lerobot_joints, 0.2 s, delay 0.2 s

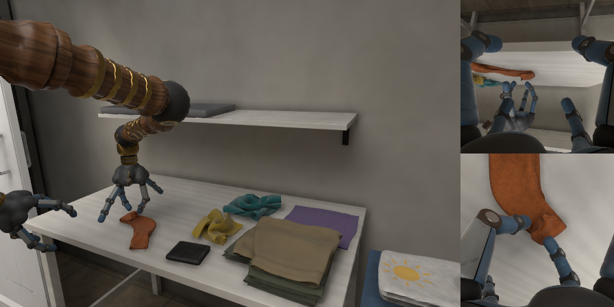R joints 8 73 -104 72 78 -71 -19, 687 92 57, -1 1 -100, 5 100 1, 35, tips 0 -27 178, 145 0 158, 0 28 178, -146 0 158. L joints 78 -57 -27 139 22 -75 -121, 437 201 77, 69 -14 -71, -40 75 -54, 140, tips 0 80 179, 80 0 179, 0 -80 179, -80 0 179. Torso joints 433. Base. Camera -96 -759 545, 85 46 -25, 47 -88 -3
{"right_j1.pos": 7.9, "right_j2.pos": 73.0, "right_j3.pos": -104.3, "right_j4.pos": 72.5, "right_j5.pos": 77.8, "right_j6.pos": -71.2, "right_j7.pos": -18.5, "right_grip.pos": 18, "right_thumb_x.pos": 0.0, "right_thumb_y.pos": -26.9, "right_thumb_z.pos": 178.1, "right_index_x.pos": 144.8, "right_index_y.pos": 0.0, "right_index_z.pos": 158.2, "right_middle_x.pos": 0.3, "right_middle_y.pos": 27.5, "right_middle_z.pos": 177.9, "right_ring_x.pos": -145.7, "right_ring_y.pos": 0.0, "right_ring_z.pos": 157.8, "left_j1.pos": 78.4, "left_j2.pos": -56.7, "left_j3.pos": -26.9, "left_j4.pos": 139.4, "left_j5.pos": 22.2, "left_j6.pos": -75.2, "left_j7.pos": -121.0, "left_grip.pos": 72, "left_thumb_x.pos": 0.0, "left_thumb_y.pos": 79.7, "left_thumb_z.pos": 179.0, "left_index_x.pos": 79.8, "left_index_y.pos": -0.3, "left_index_z.pos": 178.9, "left_middle_x.pos": -0.4, "left_middle_y.pos": -79.8, "left_middle_z.pos": 179.3, "left_ring_x.pos": -79.8, "left_ring_y.pos": 0.0, "left_ring_z.pos": 179.1, "t1.pos": 433.1, "forward.pos": 0.0, "left.pos": 0.0, "turn_left.pos": 0.0}

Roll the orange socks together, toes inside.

{"right_j1.pos": 0.8, "right_j2.pos": 73.8, "right_j3.pos": -103.9, "right_j4.pos": 65.5, "right_j5.pos": 78.7, "right_j6.pos": -76.0, "right_j7.pos": -18.7, "right_grip.pos": 14, "right_thumb_x.pos": 0.0, "right_thumb_y.pos": -22.2, "right_thumb_z.pos": 176.4, "right_index_x.pos": 144.4, "right_index_y.pos": -0.1, "right_index_z.pos": 159.2, "right_middle_x.pos": 0.3, "right_middle_y.pos": 20.9, "right_middle_z.pos": 175.1, "right_ring_x.pos": -142.9, "right_ring_y.pos": 0.0, "right_ring_z.pos": 160.2, "left_j1.pos": 78.4, "left_j2.pos": -56.6, "left_j3.pos": -26.9, "left_j4.pos": 139.5, "left_j5.pos": 22.2, "left_j6.pos": -75.3, "left_j7.pos": -121.0, "left_grip.pos": 72, "left_thumb_x.pos": 0.0, "left_thumb_y.pos": 79.2, "left_thumb_z.pos": 178.9, "left_index_x.pos": 79.4, "left_index_y.pos": -0.3, "left_index_z.pos": 178.8, "left_middle_x.pos": -0.4, "left_middle_y.pos": -79.4, "left_middle_z.pos": 179.2, "left_ring_x.pos": -79.4, "left_ring_y.pos": 0.0, "left_ring_z.pos": 179.0, "t1.pos": 433.1, "forward.pos": 0.0, "left.pos": 0.0, "turn_left.pos": 0.0}
